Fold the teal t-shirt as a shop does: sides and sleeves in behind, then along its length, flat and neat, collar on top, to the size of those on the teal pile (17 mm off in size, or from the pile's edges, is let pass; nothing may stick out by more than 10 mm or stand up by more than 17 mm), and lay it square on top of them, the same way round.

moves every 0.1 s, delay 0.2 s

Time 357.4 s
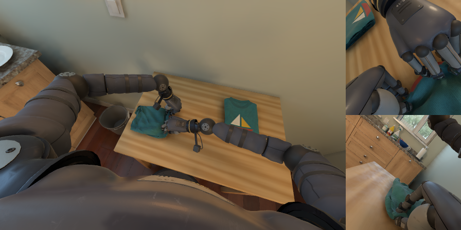C560 R487654315454588511414453519004t514534624i521551626m509554626r487550622l472549610e596601270 L491655343471595507407470521003t514468625i522450626m502450626r487453621l473451609e413578322

R497494499499499496500 L497490502m502515492
R496489500498499495500e501479522 L497487502500500498500
R495485500498499495500 L497484501499500498500
R495482501499499494500 L496482501499499498500
R494480500499499494500 L496481501500499498500e490488500
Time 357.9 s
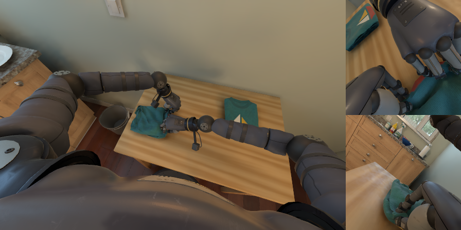C560 R486651315459591508411458519003t514534624i521551626m509553626r487550622l472549610e596595275 L490651343473596506406472520003t515467625i522450626m505449627r487453621l473451609e411576322

R494479501499499494500 L496480501500499498500
R495480501498500494500 L496480500499499498500
R495481501498500494500 L497481501499499498500
R496483501499499494500 L497483501499499498500
R496484501499499495500 L497484501
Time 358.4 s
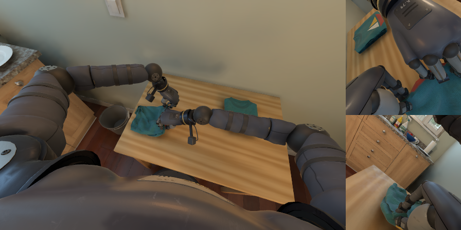C560 R483640315469595506407469519003t514534624i521550626m509553626r487549622l472549610e595589282 L488640344477597505405476519003t515467625i522450626m505449627r487453622l473451609e406571321

R496486501499499496500 L497486500500500499500
R497488500499499496500 L498489500500500499500
R498493500 L499493500
hold
R500500500
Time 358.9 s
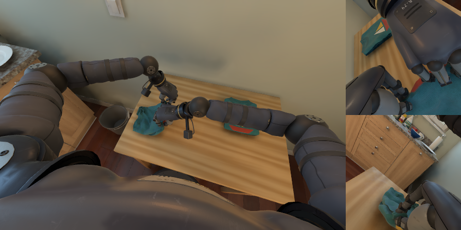C560 R482633315477597504404477518003t514534624i521550626m509553626r487549622l472549610e592585287 L487633344479598504404479518003t515467625i522450626m505449627r487453622l473451609e402568320

hold
hold
hold
hold
hold
hold
hold
hold
hold
hold
hold
L500500500
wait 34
R499496500500500499500 L499496500500500499500
R498492500 L498492500
R497489500500500499500 L498489501499500498500
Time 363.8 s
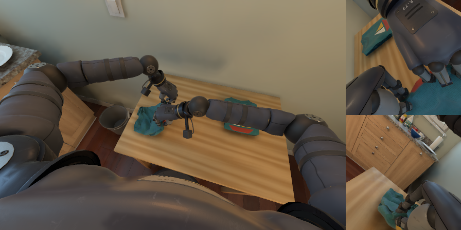C560 R482633315478597504404477518003t514534624i521550626m509553626r487549622l472549610e591585288 L487633344479598504404479518003t515467625i522450626m505449627r487453622l473451609e402568320

R498489500500500499500 L498489501
R498488501500500498500 L498488501
R498488501499500498500 L498487501500500499500
R499486501499500498500 L498486502499499498500
R499486501500500498500 L499486502
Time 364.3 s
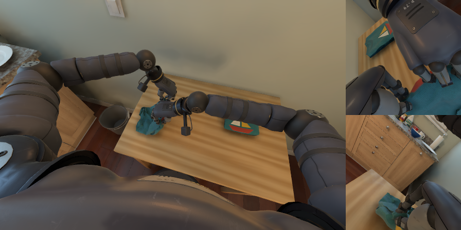C560 R480627316480598504404480518003t514534624i521550626m509553626r487549622l472549610e590582290 L486627344482598503404481518003t515467625i522450626m505449627r487453622l473451609e400566320

R499485501500500498500 L499485501499500499500
R499484501500500498500 L500485501499500498500
R500484501499500498500 L500484502
R500483502499500497500 L500483502499500499500
R500482502499499497500 L500482502499500499500e499490502
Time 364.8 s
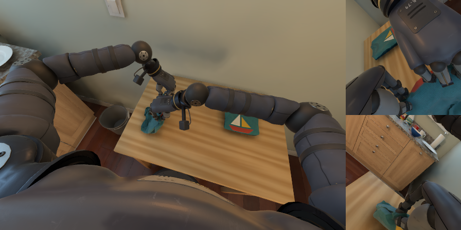C560 R480619316484599503403484519003t514534624i521550625m509553626r487549622l472549610e589577293 L486619345485599502403485518003t515467625i522450626m505449627r487453622l473451609e398563319

R501481502500499497500e498483508 L501482503499500498500
R503480503500499497500e500481507 L503480503499499498500
R506479503499499497500 L504478503499498499500
R508478504499498497500 L506477504499497499500
R510478504499497497500 L507478505498497499500
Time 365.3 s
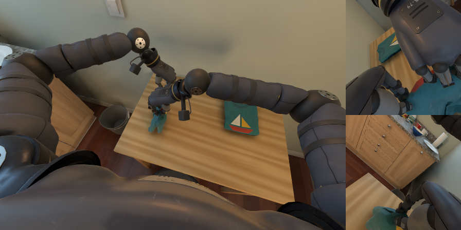C560 R481609318489599502402489517003t514534624i521550625m509553626r487549622l472549610e588569297 L486609347488599500402488517003t515467625i522450626m505449627r487453622l473451609e398559320

R511479504499496497500 L508479505498497499500
R512481505500496497500 L509481506499496499500
R513484505500496497500 L509484506499496498500
R514487505499496496500 L510487506499496498500
R516489506499495496500 L511490506499494498500
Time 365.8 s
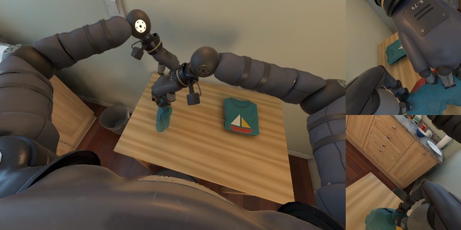C560 R487598320495600500401495512003t515534624i521550625m509553626r487549622l472549610e590561298 L491598349490599497401490511003t515467625i522450626m505448627r487453622l473451609e401556322

R519490506500493496500m496486493 L512490507499493499500
R522491506500492497500 L514491507499492499500
R525491507500491497500 L516491507499491498500
R528492507500490496500 L517492507499490498500
R529492508500489496500 L518492507500490498500
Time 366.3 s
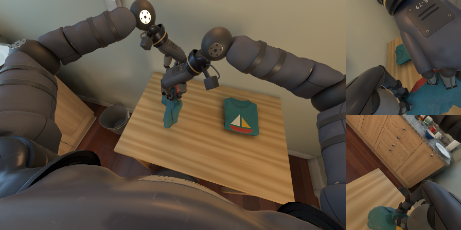C560 R498593323501600500400501500003t515533624i521550625m509553626r487549622l472549610e593557297 L497593353493600493400493499003t514467625i522450626m505448628r487453622l473451609e405554325

R531493508500489496500e511493494 L519493507500489498500
R533494509501488496500e511491494 L520493507499488499500e513492506
R535494509501488496500 L521493506499488499500e513490506
R535495509501488496500 L522494506500488498500e515494506
R535495509501488496500 L522496506500488498500t507454476e514497505
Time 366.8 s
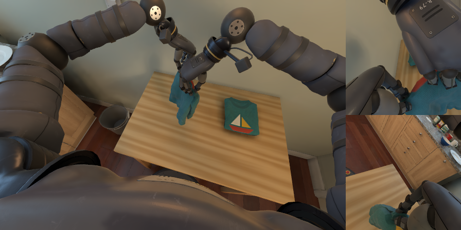C560 R514589328508600502403508479003t515533624i521550625m508552626r487549622l472549610e598553294 L508589357498600491402496479003t514467625i522450626m505448628r487452622l473451609e411551328

R534496510502488495500 L522496505500488498500
R533497510502489495500 L521497505500489498500
R532498510502490496500 L521497505500489497500
R530498509502490496500 L521498505500490497500
R530499509502491496500 L520499505501491498500
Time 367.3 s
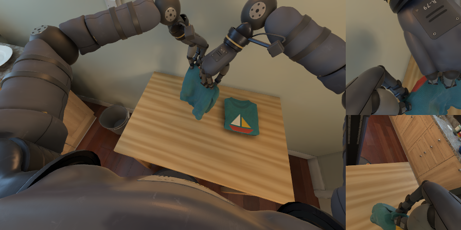C560 R533587334514599507410516459003t516533624i521550625m508552626r487548622l472549610e603551292 L520587360503599490409499459003t513466625i522450626m505448628r487452622l473451609e419549331

R529499510503492495500t505543477 L520499504501491498500
R529499510503492495500 L521499504500491497500
R528498509503491496500 L521499504500492497500
R528499509504492496500i497475487e506494495 L520499504501493497500
R528499509504492496500e506493495 L520499503501492497500
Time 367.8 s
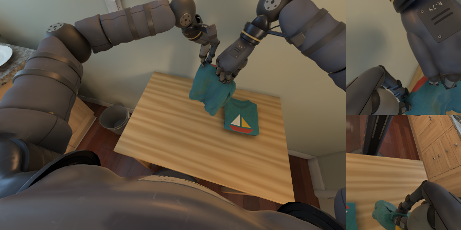C560 R549586339520597514419524446002t516533625i521550625m508552626r487548622l472549610e605549290 L531586362510599492418503443003t513466625i522450626m505448628r487451622l473451609e428548333

R528499509504492496500e506494495 L520498503501492497500e518495502
R527499509504493497500 L520499503501493497500
R527499509504493497500 L520499504502493497500
R526500509504493497500 L520500503502493498500
R525500509504493497500 L520499503501493498500
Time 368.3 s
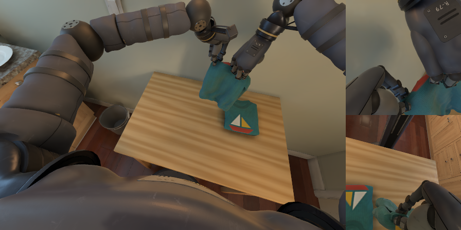C560 R564586345522594525430533437002t517533625i521549625m508551626r487548622l472549610e608547287 L542586364516599495426508433003t512466625i522449626m505447628r487451622l473451609e437547334

R525500509504494497500 L519499503501493498500
R524499509504494497500 L519499503502494498500
R523499508504493498500 L518499502503494498500
R523500508504493498500 L518500502502494498500
R523500508504494498500 L518500502502494498500
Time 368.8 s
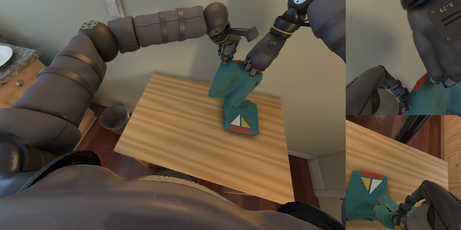C560 R578586350523591534440541431002t517533625i521549625m508551625r487548622l472549610e611546285 L553585366519598500435513425003t512466625i522449626m505447628r487451622l473451609e447548334

R522500508503494498500 L517500502503494498500
R520500508503494499500 L516500502503494499500
R519500508503495499500 L516500502502494499500
R519500508503495499500e502495497 L515500502502494499500e517497496
R519500507503495499500 L515500501503495499500e518495496
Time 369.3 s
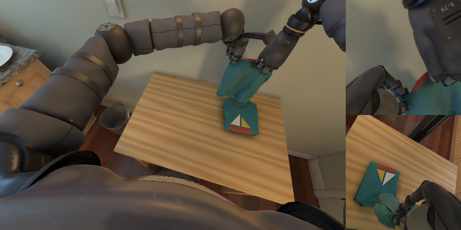C560 R589586355521588542449547428002t517533625i521549625m508551625r487548622l472549610e612546283 L563585368522597506445517419003t512466625i522449626m505447628r487451622l473451609e457548332

R517500507503495499500 L514500501503495499500
R516501507503495499500 L513501501502495499500
R516502507503495499500 L513502501502495499500
R515502506502495499500 L512501501503496499500
R514502506502496500500 L511501501503496499500
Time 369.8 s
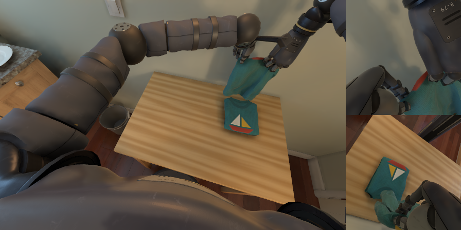C560 R599586359518586549457551426002t517533625i521549625m508551625r487549622l472549610e613544282 L571586369522597512453522414003t512466625i522449626m505447628r487451622l473451609e467547330

R512501505502497500500 L510501501502496500500
R511501505502497499500 L510502501502496500500
R511501505502497499500 L509501501502497499500
R510501505502497500500 L509501501502497499500
R509501504501497500500 L507501501501497500500
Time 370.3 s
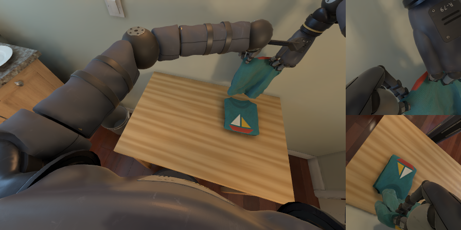C560 R605587362515584553463554425002t517533625i521549625m508551625r487549622l472549610e613544282 L577587370522596518460526412002t511465625i522449626m505447628r487451622l473451609e475548327

R505500502 L504501499
L501500500501500500500
hold
hold
L499499499
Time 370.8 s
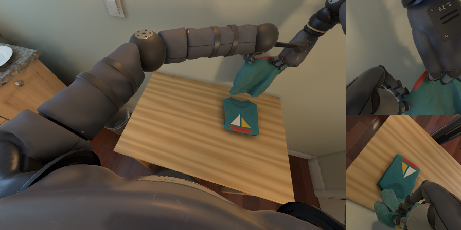C560 R608587364513583554465555424002t517533625i521549625m508551625r487549622l472549610e613544282 L580587370522596520462527411002t511465625i522449626m505447628r487451622l473451609e479548325

hold
hold
hold
hold
hold
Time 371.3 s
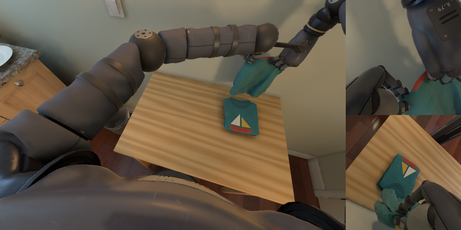C560 R608587364513583554465555424002t517533625i521549625m508551625r487549622l472549610e613544282 L580587370522595520462527412002t511465625i522449626m505447628r487451622l473451609e479548325

hold
hold
hold
hold
hold
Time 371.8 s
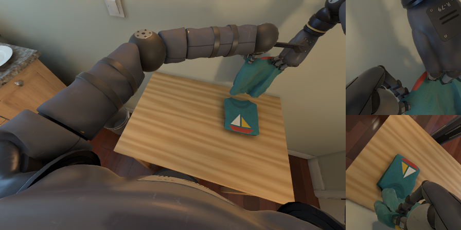C560 R608587364513583554465555424002t517533625i521549625m508551625r487549622l472549610e613544282 L580587370522595520462527412002t511465625i522449626m505447628r487451622l473451609e479548325

hold
hold
hold
hold
hold
hold
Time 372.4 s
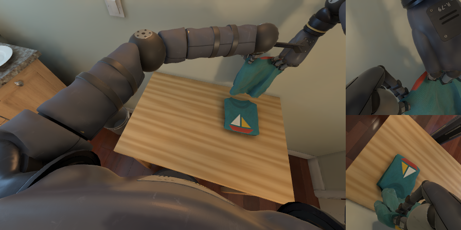C560 R608587364513583554465555424002t517533625i521549625m508551625r487549622l472549610e613544282 L580587370522595520462527412002t511465625i522449626m505447628r487451622l473451609e479548325

hold
R501501502501499500500 L500501502500499500500
R502503504501499501500 L501503504500498501500
R503505505 L502505505499498501500
R503505506500499501500 L502505506499498501500
R502506506500498501500 L502506506500497502500
R502506505 L502506505500497502500
R502507504501499501500 L502507504500497502500
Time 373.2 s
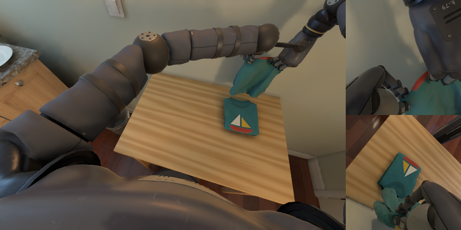C560 R609589366511583555465555424002t518533625i521549625m508551625r487549622l472549610e611545284 L580589372520596520464526410002t511465625i522449626m505447628r487451622l473451609e482549323

R502507504501499501500 L501507504500497502500
R502508504 L501508503500497502500
R501509503500499500500 L501509503500497501500
R500509501 L500509501500497501500
R499509498 L500509499501497501500
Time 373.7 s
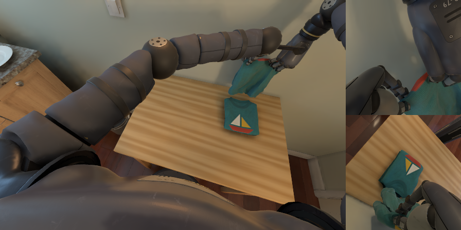C560 R610593368508583555466555423002t518533625i521549625m508551625r487549622l472549610e610547286 L581593375515597521469524408002t511465625i522449626m505447628r487451622l473451609e488550320

R499509495500500498500 L499510496501498502500
R498510493500501497500 L499511493
R497510492499501497500 L498510491500498501500
R498509491499501498500 L497509491
R498508491 L498508491500498501500e501499500
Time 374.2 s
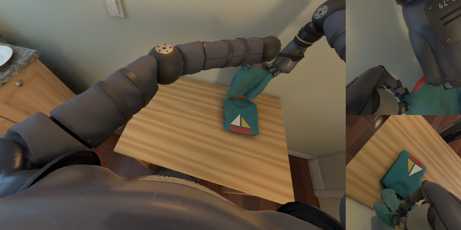C560 R610598367510583555468555423002t518533625i521549625m508551625r487549622l472549610e611550284 L581598374512597522472524407002t511465625i522449626m505447629r487451622l473451609e490553318

R498507491500500499500 L498507491501498501500e501499500
R498506491500499499500 L498505490501498501500e500504500
R498505491 L497505491500498501500e500507500
R498504491499499499500 L498505491500498501500e500506499
R498504491e505499494 L498504491500498502500e501506498
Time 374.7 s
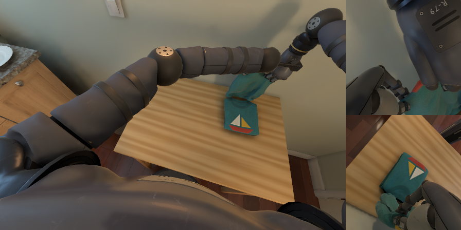C560 R609603362513583555469555423002t518533625i521549625m508551625r487548622l472549610e614552280 L580603369509597523475525406002t511465625i522449626m505446629r487451622l473451609e490554318

R498503492 L498503491
R498502492499499500500 L498502491500499501500
R498502492 L498503493500498501500
R498502493 L498502493
R499501494 L498501494500499501500
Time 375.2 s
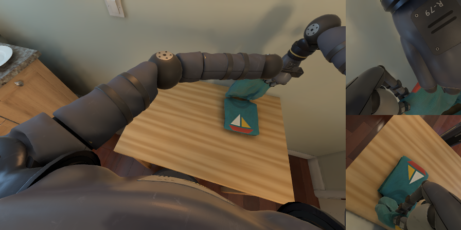C560 R608605358513584554471555422002t518533625i521549625m508551625r487548622l472549610e617552277 L579605364506597523477524406002t511465625i522450626m505446629r487451622l473451609e490557318

R499501495 L499501495
hold
L499500499
hold
hold
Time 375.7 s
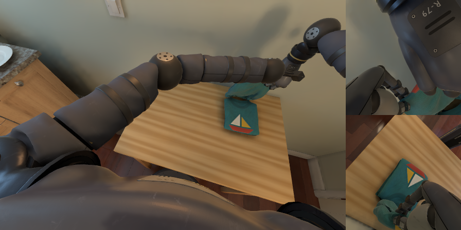C560 R607606355512584553471554421002t518533625i521549625m508551625r487548622l472549610e619553275 L579605362505597523479524405002t511465625i522450626m505446629r487451622l473451609e490557317

hold
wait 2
R499499497 L499500497
R499499495499499500500 L498500494
R499500492 L498500492500500499500
R498501491 L498500492
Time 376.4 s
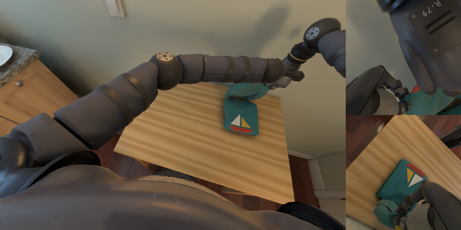C560 R607606355512584553471554421002t518533625i521549625m508551625r487548622l472549610e619553274 L578605361505597523479524405002t511465625i522450626m505446629r487451622l473451609e490557317

R498501490499500501500 L497501491
R498501490 L497501489
R498501488498500501500 L497502488500500499500
R497502488498499501500 L496502488
R497502488498499501500 L496503488
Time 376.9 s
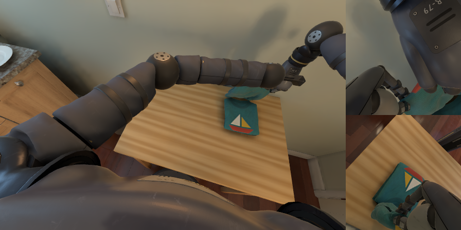C560 R606606350511585552471553420002t518533625i521549625m508551625r487548622l472549610e621553271 L577606356506597523479524405002t511465625i522450626m505446629r487451622l473451609e488558319

R497503488498500501500 L497504488499500499500
R498504488498500501500 L497504488
R498504490498499501500 L497504489
R498504491 L497504490e497510499
R498504492499500501500 L498504492e498512498
